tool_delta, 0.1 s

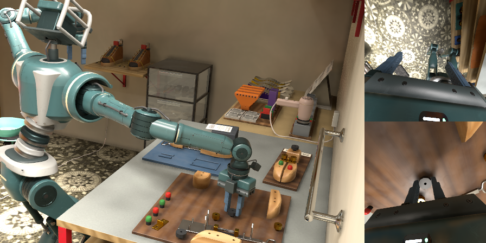R 213 695 1197, -1 100 -1, 80 0 -60, 31. L -473 412 2006, 0 100 0, 70 0 -72, 110. Base. Camera 728, 2 32 95, 100 -7 0

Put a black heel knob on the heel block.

R501499481500500494494
